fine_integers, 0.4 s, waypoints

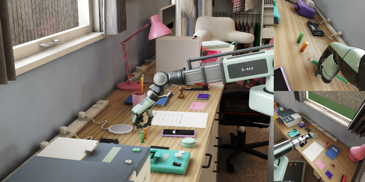R 526 -346 765, 0 0 -100, 100 -10 0, 0, tips 18 36 106, 19 54 108, 7 45 65, -10 41 57. Camera 1379 1133 1423, -47 -84 -27, -87 49 -2
52602,-34646,76536,23243,21103,50,0,1788,3624,10568,1891,5352,10758,655,4454,6495,-997,4138,5737

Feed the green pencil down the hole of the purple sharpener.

52629,-34625,80038,23244,21101,60,13,1847,3971,10412,1975,5030,10586,653,4408,6534,-996,4091,5807
